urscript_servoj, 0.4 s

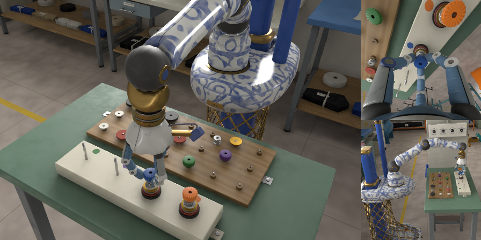R joints -21 57 -31 50 25 78 -1, 669 88 975, 0 -1 -100, 100 -3 0, 24, tips 0 -20 146, 17 9 146, -18 10 147. Torso joints 540. Base. Camera 1065 375 1498, -69 -38 -62, -50 87 2
servoj([-0.3664, 0.9890, -0.5327, 0.8753, 0.4353, 1.3698, -0.0149])
rq_move(212)
set_thumb([0.000, -0.020, 0.146])
set_index([0.017, 0.009, 0.146])
set_middle([-0.018, 0.010, 0.147])
set_torso([0.540])
set_base([0.000, 0.000, 0.0000])

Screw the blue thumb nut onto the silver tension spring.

servoj([-0.4271, 1.0228, -0.6970, 0.8788, 0.5777, 1.3954, 0.8923])
rq_move(238)
set_thumb([0.000, -0.005, 0.139])
set_index([-0.002, -0.001, 0.136])
set_middle([0.000, -0.001, 0.137])
set_base([0.000, 0.000, 0.0006])
